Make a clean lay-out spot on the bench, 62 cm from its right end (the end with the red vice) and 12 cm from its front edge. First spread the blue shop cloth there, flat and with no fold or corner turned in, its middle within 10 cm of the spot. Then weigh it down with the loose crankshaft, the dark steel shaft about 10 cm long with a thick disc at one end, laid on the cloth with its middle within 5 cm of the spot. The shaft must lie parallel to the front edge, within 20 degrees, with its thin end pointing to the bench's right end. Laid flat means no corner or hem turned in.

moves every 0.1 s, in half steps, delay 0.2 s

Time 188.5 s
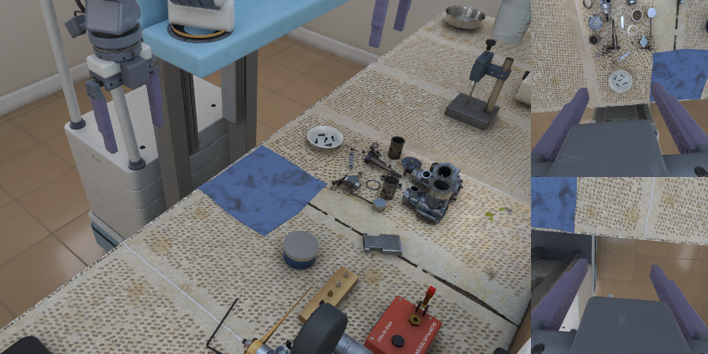C542 R452612393500600500436500423080e465494442 L558589442500600500436500423080e540497507

hold
R510506503502508501500
R523518507503520504500
R536528513504532504500
R541534516506540505500
R544534515506542505500
R544534515508544506500
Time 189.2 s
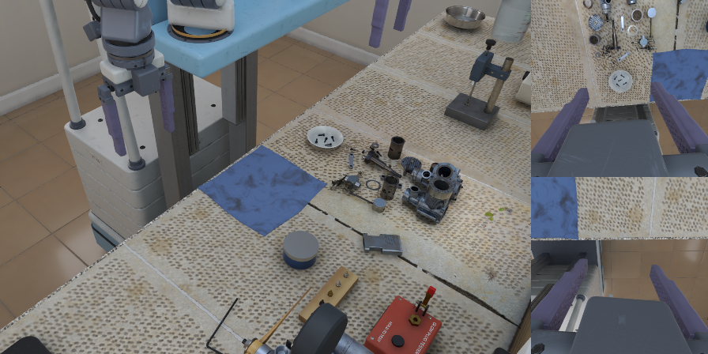C542 R458616395498600503424500435080e467495439 L558589442500600500436500423080e540497507

R544534515509544504500
R543532517509544504500
R542532514507544504500
R541532516508544502500
R542530514508546502500
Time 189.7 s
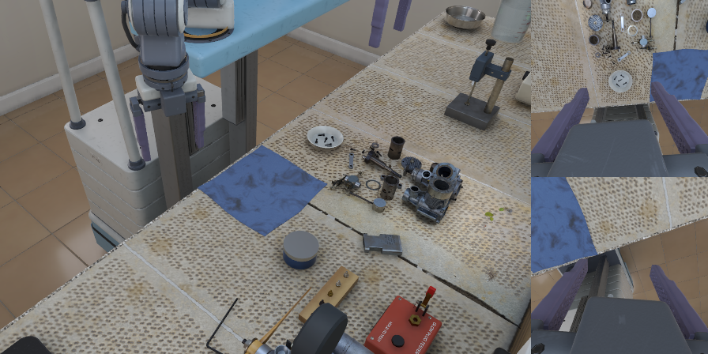C542 R468623398496599510407500464080e471498431 L558589442500600500436500423080e540497507

R542530514510544503500
R540530513511544501500
R540532513509544500500
R538534512509544500500
R538536512510544498500
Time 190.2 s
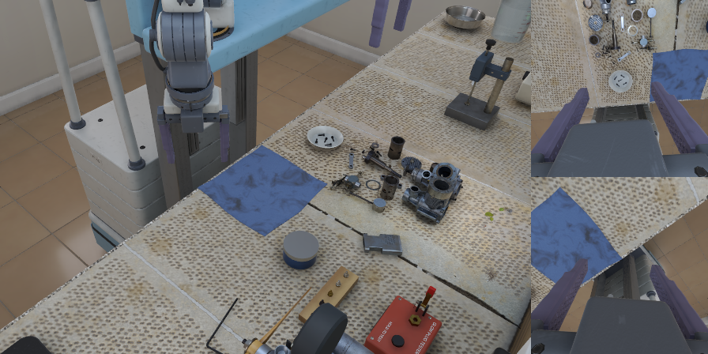C542 R477630401499598519400500498080e475503423 L558589442500600500436500423080e540497507

R537538512510544498500
R535540511508544497500
R535542511508544497500
R533544510509544496500
R530548508509544496500
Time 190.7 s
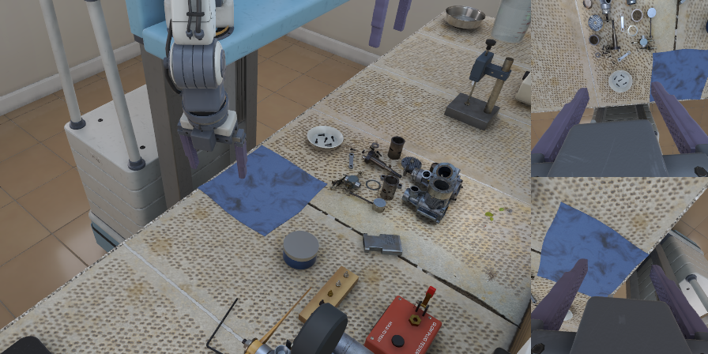C542 R485639404508597524405499532080e478509414 L558589442500600500436500423080e540497507

R526552506507544495500
R524556505507544495500
R520560505505542494500
R514558503504532496500
R508554502
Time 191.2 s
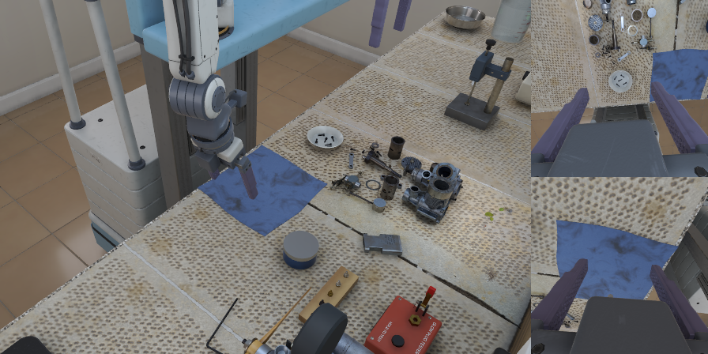C542 R491651405520594526422500562080e477519404 L558589442500600500436500423080e540497507

R504538500
R502520501
hold
hold
hold
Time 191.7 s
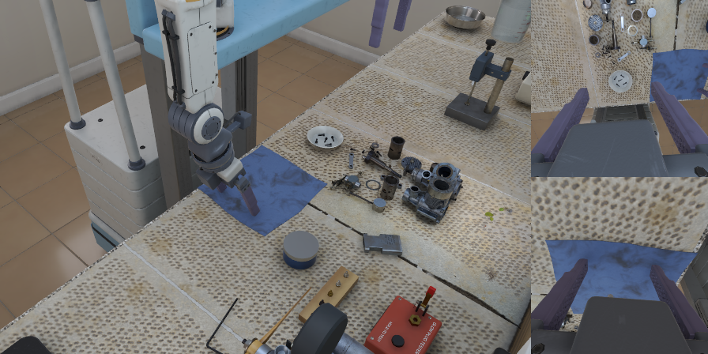C542 R493659406523594525427500568080e477526398 L558589442500600500436500423080e540497507

R500504500
R500508500
R500512500
R500512500
R500514500
R500514500
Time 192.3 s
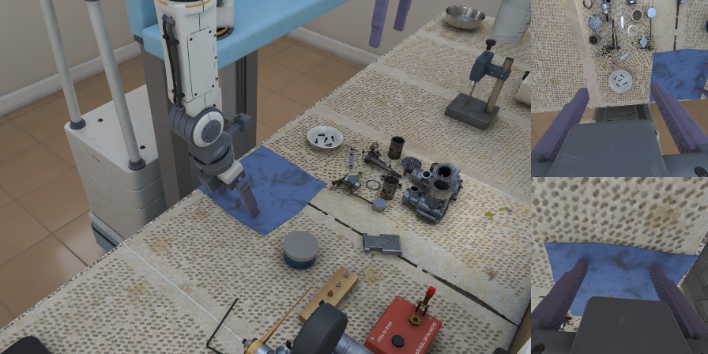C542 R493661406523594525427500568080e477528397 L558589442500600500436500423080e540497507

R500500500
hold
hold
hold
hold
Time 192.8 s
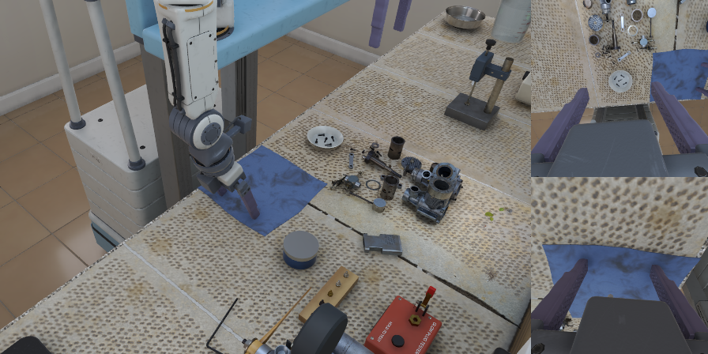C542 R493661406523594525427500568080e477528397 L558589442500600500436500423080e540497506

hold
R498500499
R489502486
R479504470
R465504449
R452504431
R441504417
R434504409
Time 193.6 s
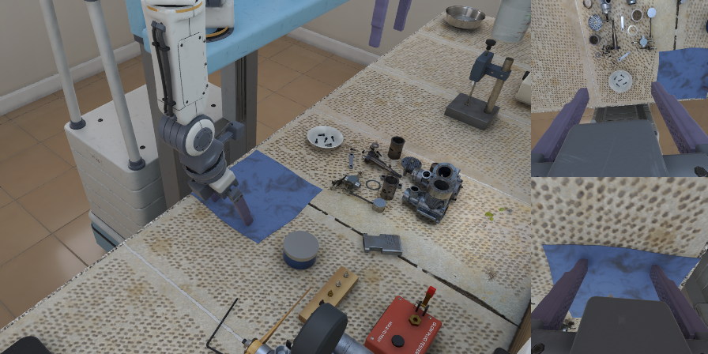C542 R487661398524594525427500568080e472530396 L558589442500600500436500423080e540497507

R431504405
R431504405
R432504404
R432504404
R432504404
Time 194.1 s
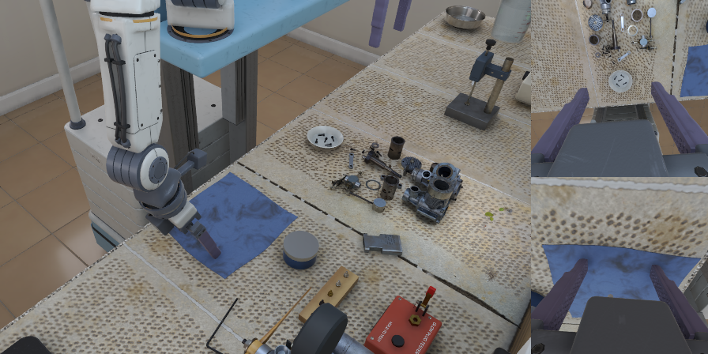C542 R473661378524594525427500568080e462536393 L558589442500600500436500423080e540497507

R431504405
R436504412
R443504422
R454504439
R469504455
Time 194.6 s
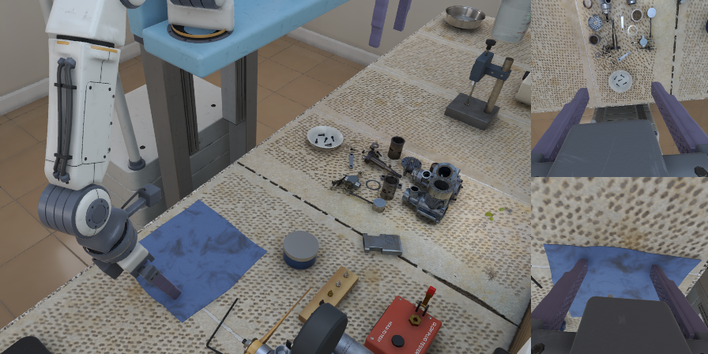C542 R458661358524594525427500568080e454547389 L558589442500600500436500423080e540497507

R481504475
hold
hold
hold
R508484506 L511500514
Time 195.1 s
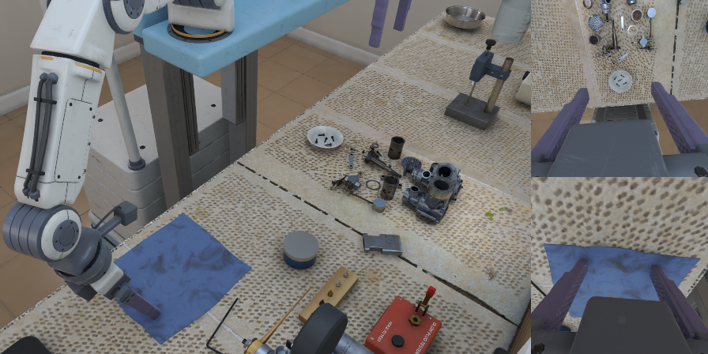C542 R454661352523594525427500568080e452552388 L558589442500600500436500423080e540497507

R517462515500498500500 L525500530
R535432529499492502500 L543500553
R547414539496484503497 L556500568
R565412550496474503500 L563500576
R573418559494468504493 L567500580
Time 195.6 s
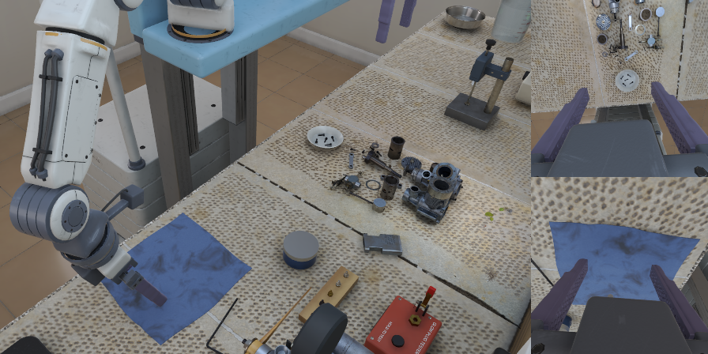C542 R459652356521594525424500565077e456541392 L565589449500600500436500423080e541495512

R582434568494462504500 L566500582
R589448573494460504493 L566500582
R594466576494458504500 L566498582
R598480578494458504493 L567500580
R599492578492458503500 L565500579
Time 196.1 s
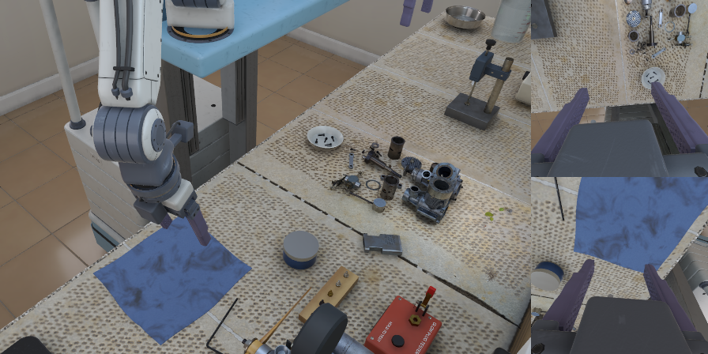C542 R478637371511596525409500540063e471520402 L580589467499600500436499423080e542493521

R599498578492456503493 L559500574
R598500578491456500500 L548500562
R597500575491456500493 L536500545
R597500575491458500500 L521500526
R597500575491456500493
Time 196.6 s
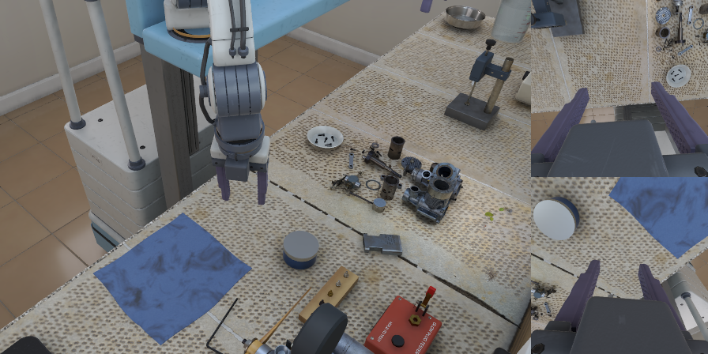C542 R500636388501598520400500507042e488512413 L592589483499600499436499423080e543492526

R597500575492456498500
R598500573491456496493
R599500574491456496500
R599500576493456496500
R600500577493456496500
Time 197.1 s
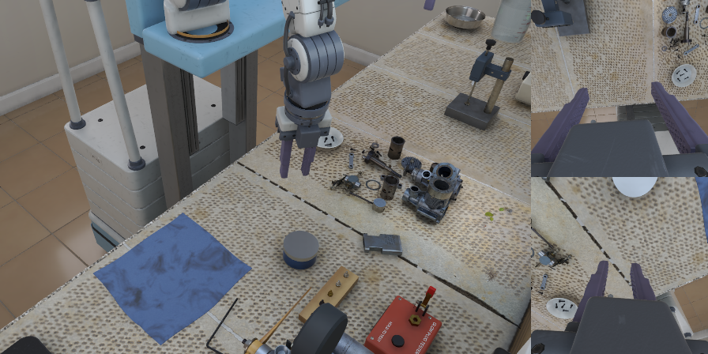C542 R522637405496599512404500473028e503509425 L593589484500600500436500423080e544492526

R603500576493458496500
R604500578492458494500
R604500578492458494497
R602508578495460493500
R601520575495462493500
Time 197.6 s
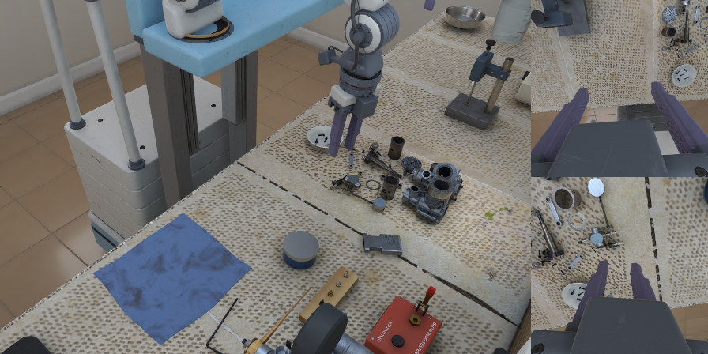C542 R546637422496600504418499442026e517509438 L593589484500600500436500423080e544492526

R591542568496464494500
R578558559496468494500
R555560543497480496500
R534552526499490497500
R516532512 L500498500
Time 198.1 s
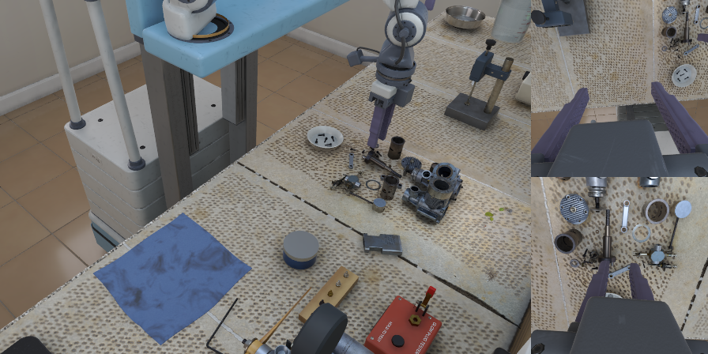C542 R565646436499600500436499423025e531518447 L593589484500600500436500423080e544492526

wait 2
L500500500
hold
R500502500
R501516498
R501532498500502500500
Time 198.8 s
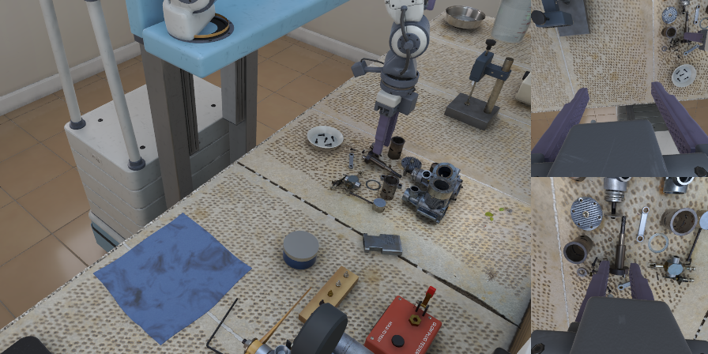C542 R567650438500600500437500422025e534522448 L594589484500600500436500423080e544492526

R501544498
R501548498
R501542498
R500532500
R500518500
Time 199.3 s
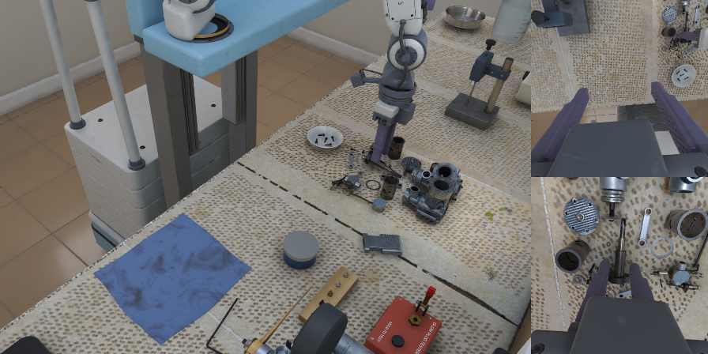C542 R567658437500600500436500423025e538528446 L594589484500600500436500423080e544492526

hold
R500502500
R500500500500500500475
hold
hold
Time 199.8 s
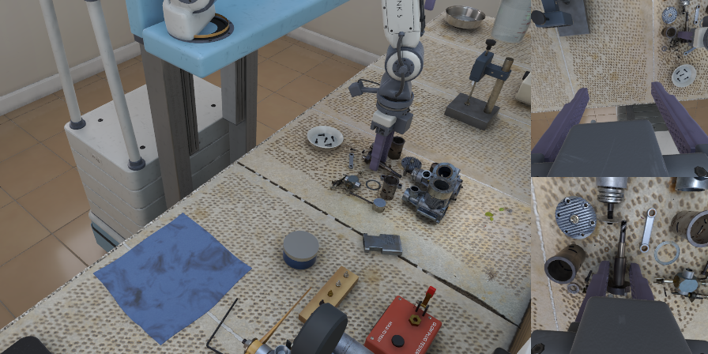C542 R567661437500600500436500423025e539530446 L593589484500600500436500423080e544492526

hold
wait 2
R496490503
R492478503
R489458504
R488442501
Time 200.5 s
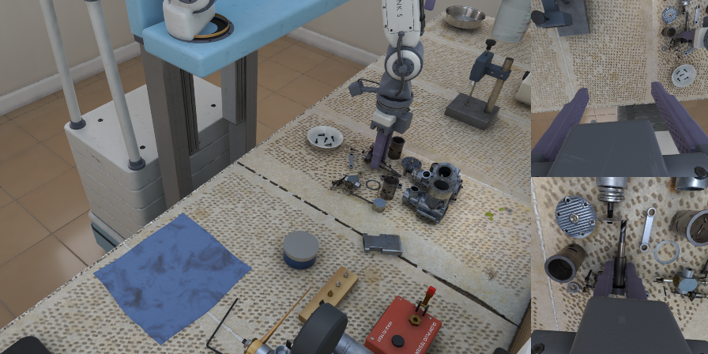C542 R567660437500600500436500423014e539529446 L594589484500600500436500423080e544492526

R490436497
R491444496
R495464497
hold
hold
